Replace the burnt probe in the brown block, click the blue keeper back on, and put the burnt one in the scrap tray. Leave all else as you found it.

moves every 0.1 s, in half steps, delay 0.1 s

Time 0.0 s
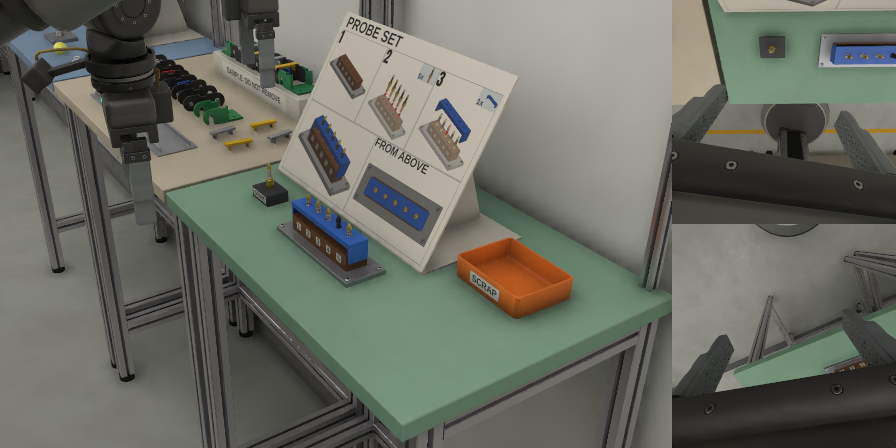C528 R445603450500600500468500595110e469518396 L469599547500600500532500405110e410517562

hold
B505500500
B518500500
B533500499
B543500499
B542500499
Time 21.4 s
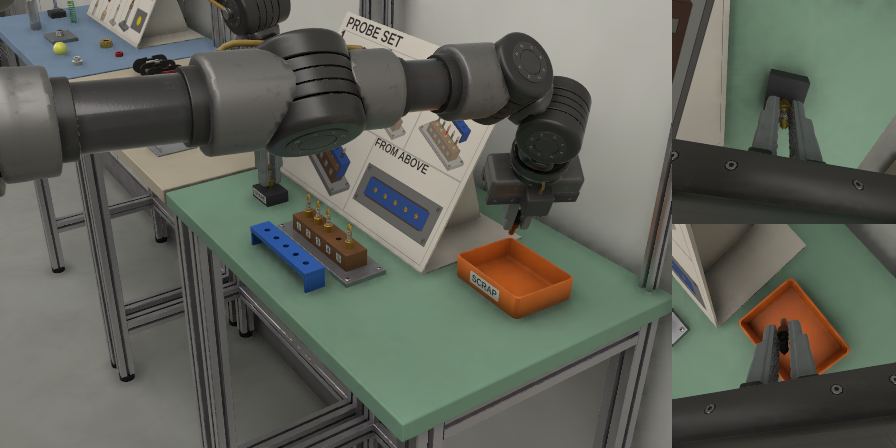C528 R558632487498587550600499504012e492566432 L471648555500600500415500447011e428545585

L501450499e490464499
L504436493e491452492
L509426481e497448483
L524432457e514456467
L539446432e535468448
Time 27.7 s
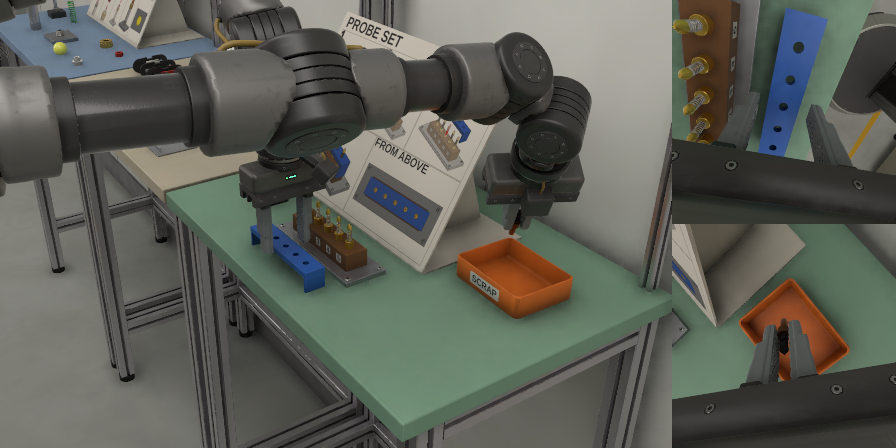C528 R558632487498587550600499504012e492566432 L480650501500600500415500447048e453550546

L499510501
hold
hold
hold
L500500500500498500460
L500500500500498500460
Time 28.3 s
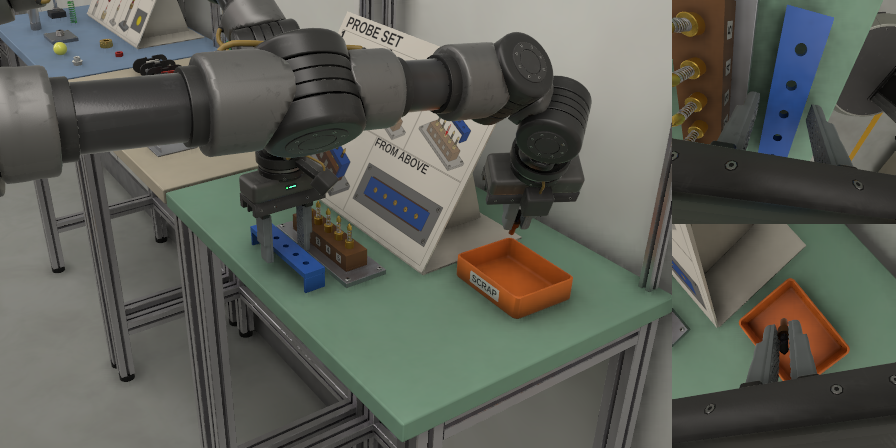C528 R558632487498587550600499504012e492566432 L480652502500600500416500446048e453551547

L500498500500500500460
L500498500500500500466
hold
hold
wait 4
L499484499
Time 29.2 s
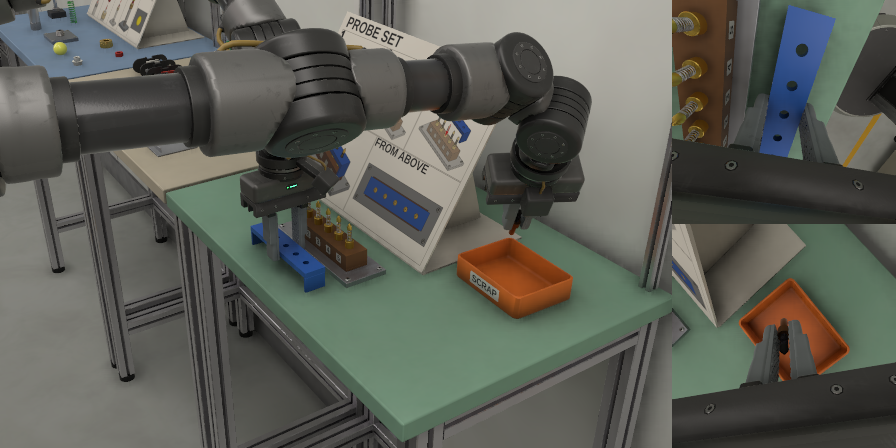C528 R558632487498587550600499504012e492566432 L480652502500600500416500446031e453551547

L500462500
L503432503e489446503
L510412507e483432506
L530422517e486446503
L549450529e492470500
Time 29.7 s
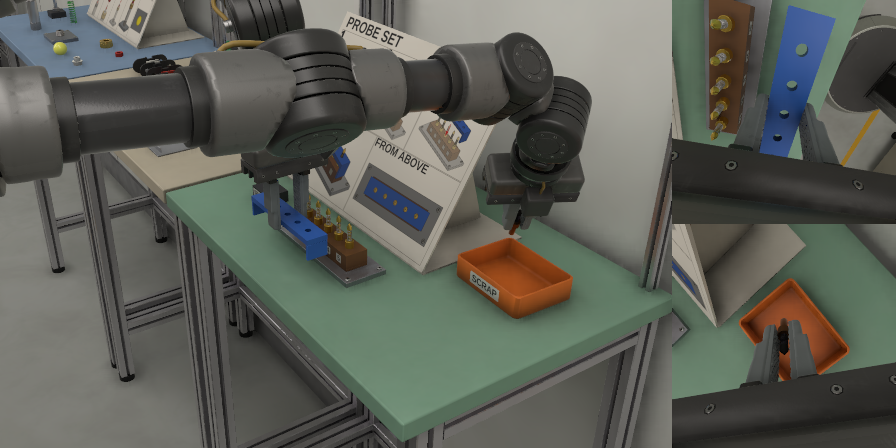C528 R558632487498587550600499505012e492566432 L483635503500600500416500446031e450539548

L564484540e500492494
L565504542500502500500
L545522528
L520528513
L504520504
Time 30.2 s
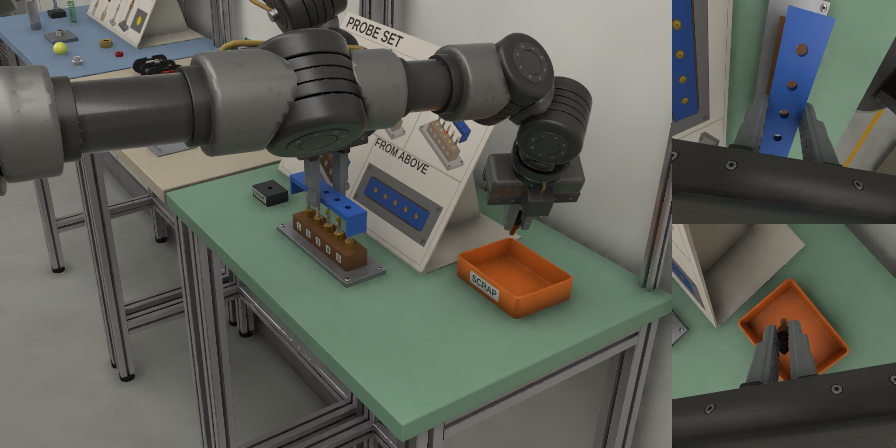C528 R558632487498587550600499504012e492566432 L496637511500600500415500447031e451541546

L500506500
hold
hold
hold
L500506500500498500500
L499514499
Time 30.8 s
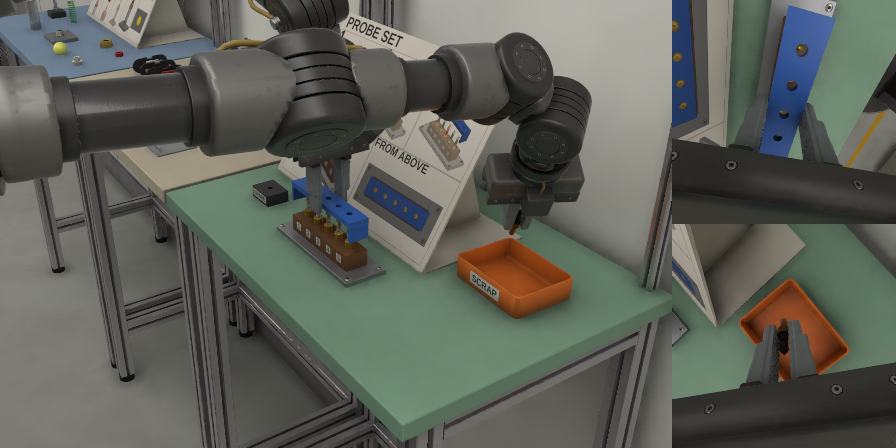C528 R558632487498587550600499504012e492566432 L496638511500600500416500446031e451542546

L499518499
L500520500
L500528500
L499534501
L497532500
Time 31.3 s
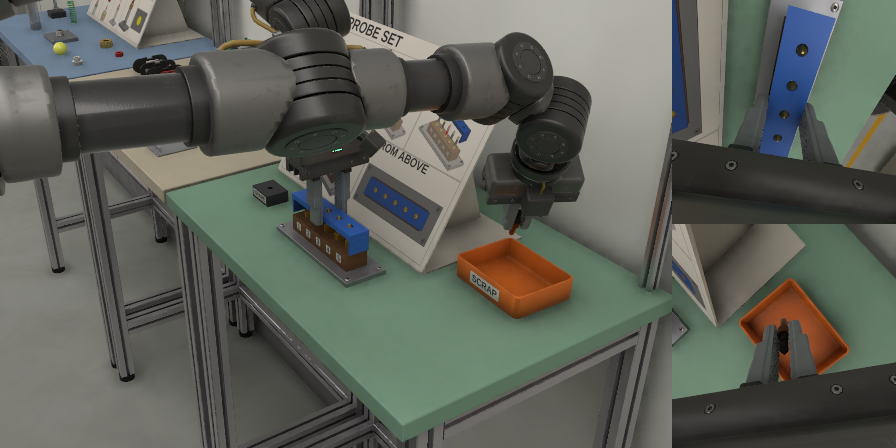C528 R558632487498587550600499504012e492566432 L496645511500600500416500446031e453547546

L500522500
L500518500
L499522501
L500522500
L500520500
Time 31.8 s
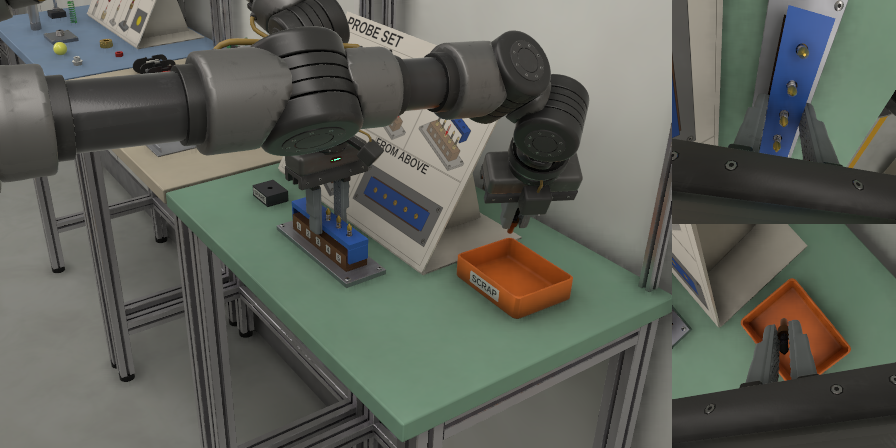C528 R558631487499587550600499504012e492566432 L496646511501600500416500446031e453549546

L500508500
L500496500
L500494500
hold
hold
L500494500501500501517
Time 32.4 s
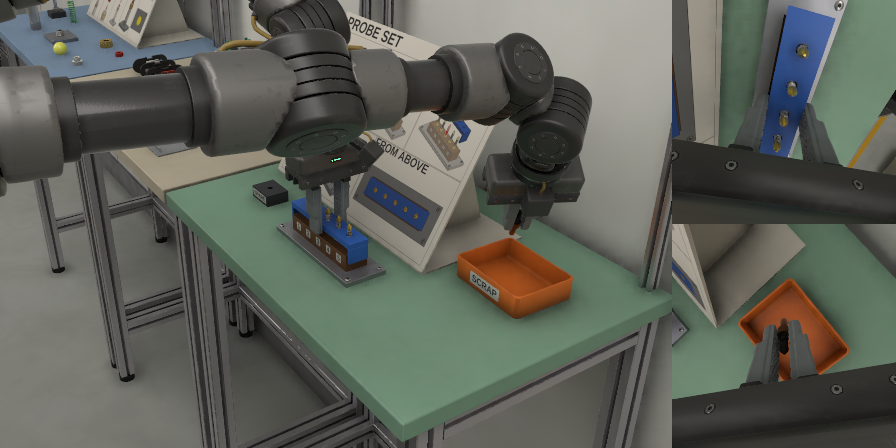C528 R558632487498587550600499504012e492566432 L496646511500600500416500446031e453548546

hold
hold
hold
hold
hold
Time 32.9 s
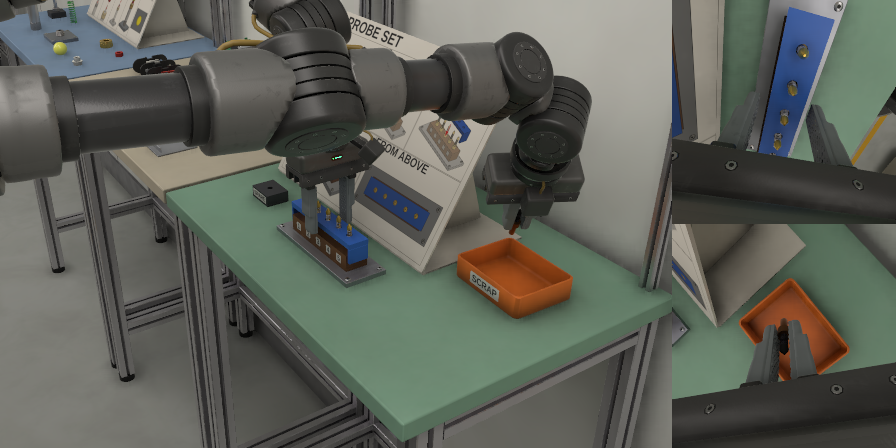C528 R558632487498587550600499504012e492566432 L496645511500600500416500446048e453548546

hold
hold
R500516500 L499486499
R500538500 L499466499500500500507e493470502
R500564503e496548499 L496434502e487448505
R503576503e494560497 L492414506500500500518e479434511
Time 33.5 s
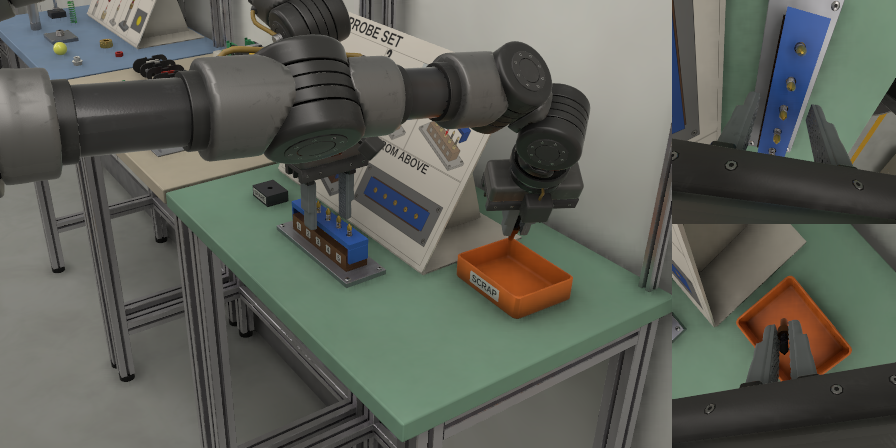C528 R558637487498587550600499505012e491572433 L496641511500600500416500446052e451542546

R500566503e494554495 L476404516e470432529
R499544501e496538496 L460414525500500500504e463438542
R500518503e500516494 L463436525
Re500506497 L474462519
L488482507
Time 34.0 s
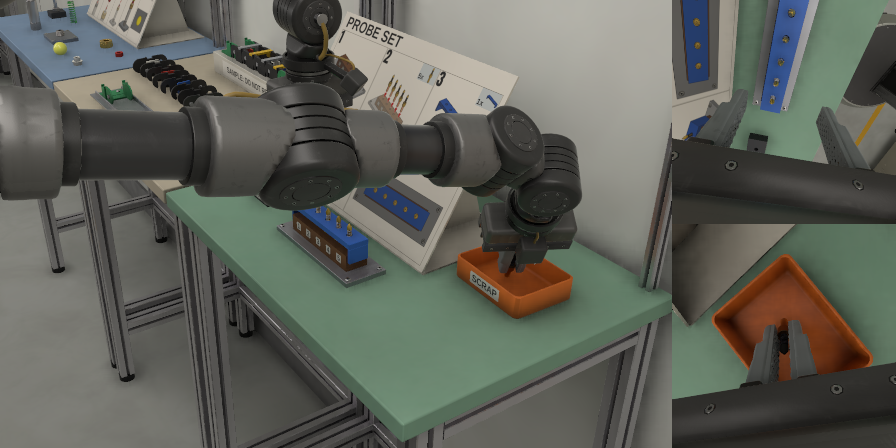C528 R558649488498587550600499505012e491580432 L489621516501600500416501446070e444529554

L496494502
hold
hold
hold
R497498500500500500523
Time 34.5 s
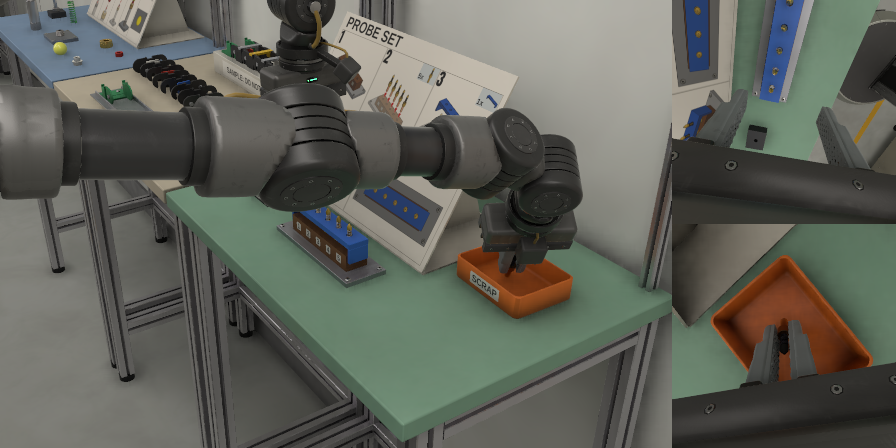C528 R558649488498587550600499504012e491580432 L488619516500600500416500446070e444528554

R499500499
hold
hold
hold
hold
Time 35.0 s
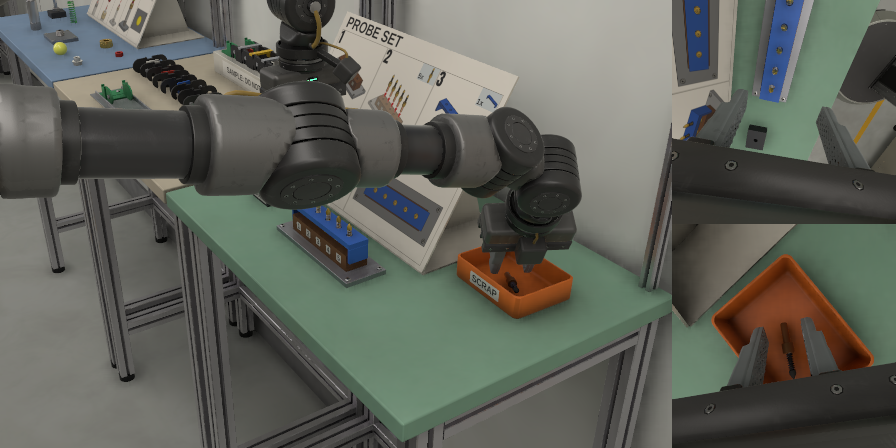C528 R558649488498587550600499504035e491579431 L488619516500600500416500446070e444528554

R500492500
R501478496
R503452491500500500508
R501424487
R499402483500500500527
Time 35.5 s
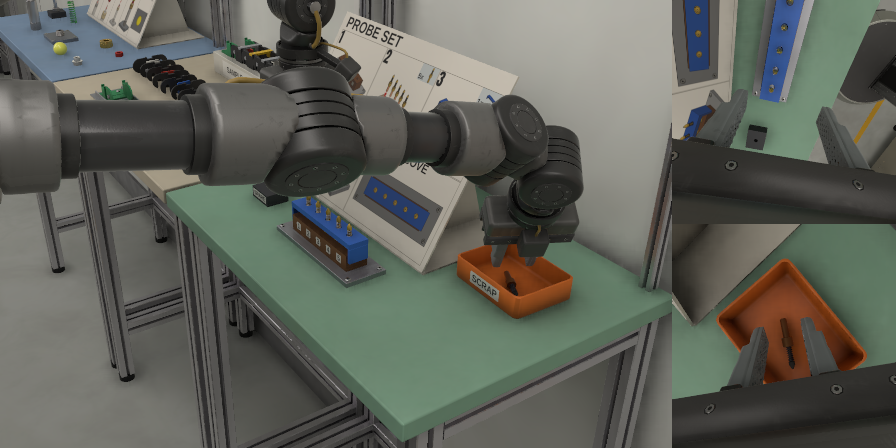C528 R559643487498586550600499504037e494569427 L488619517500600500416500446070e444528554

R498394479
R497414480499500501513e505432474
R498438485e500456486
R500466492
hold
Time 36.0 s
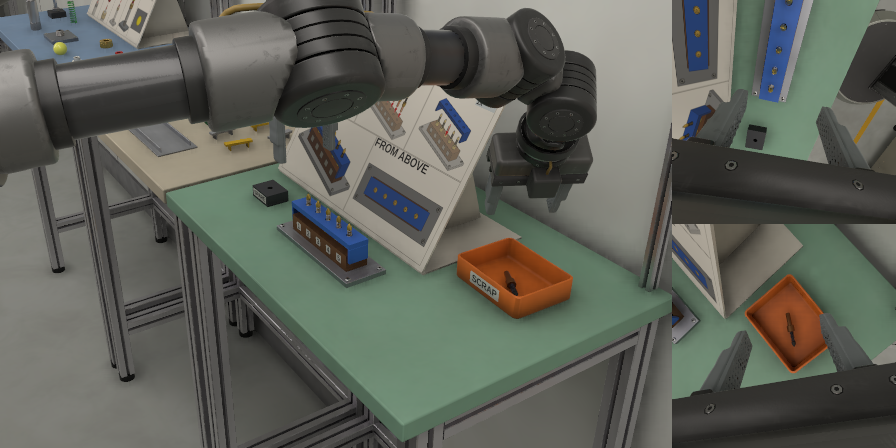C528 R558621482499587550600499504070e495552420 L488619516500600500416500446070e443528554

hold
hold
hold
hold
hold
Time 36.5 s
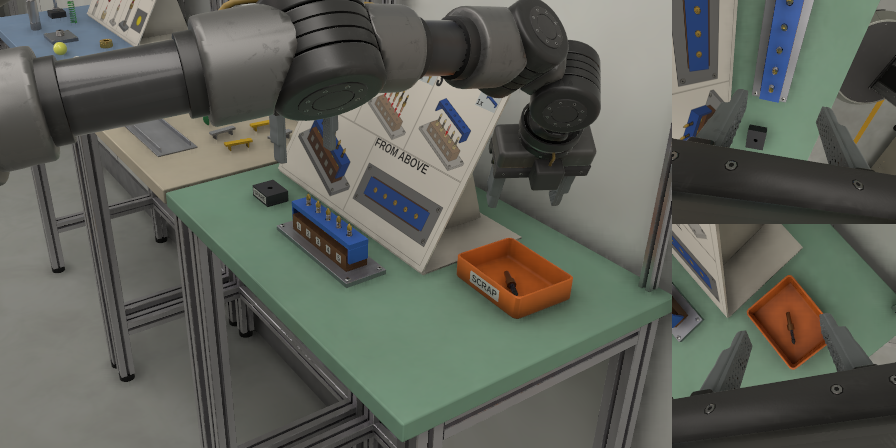C528 R559621482498587550600500504070e495552420 L488619516500600500416500446070e443528554

hold
hold
hold
hold
hold
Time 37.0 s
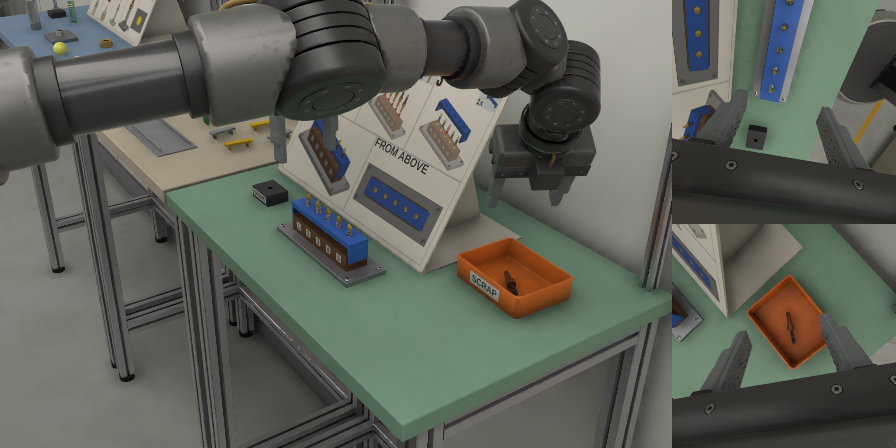C528 R559621482498587550600500504070e495552420 L488619516500600500416500446070e443528554

done
